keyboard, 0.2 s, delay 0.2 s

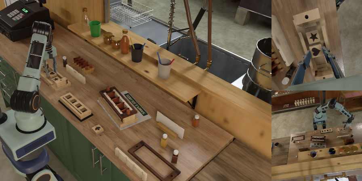R -530 1127 1631, 1 100 0, -73 0 -69, 48. Base. Camera 2103, 3 61 79, 100 -4 0

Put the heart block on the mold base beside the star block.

> a2 f5 x11
